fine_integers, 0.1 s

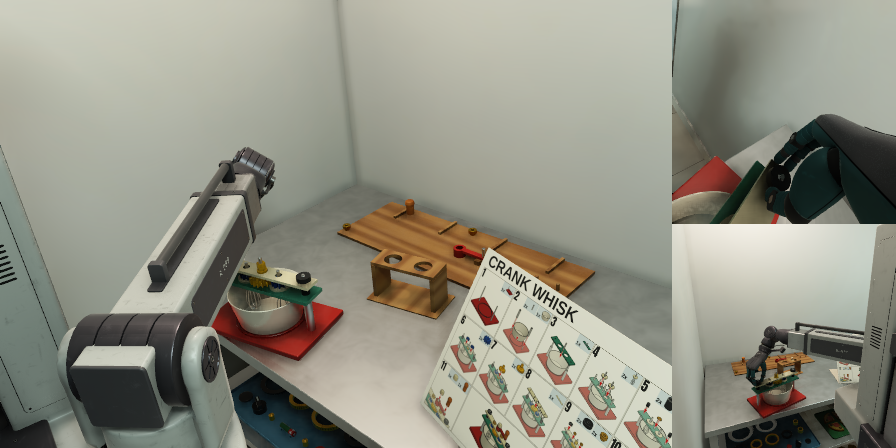R 329 499 1008, 0 -1 -100, -54 84 -1, 27, tips 14 25 122, 23 68 123, 6 67 123, -9 31 78, -18 32 70. Base. Camera -40 -710 1701, 42 78 -47, 84 -52 -11
32942,49921,100780,8742,-30128,102,2706,1436,2521,12223,2328,6782,12284,627,6672,12290,-853,3139,7814,-1832,3247,7024,0,0,0

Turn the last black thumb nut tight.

32965,49940,100787,7315,-30514,117,2299,1558,2528,12208,2327,6391,12284,628,6192,12293,-873,3101,7704,-1788,3275,7071,1,21,6
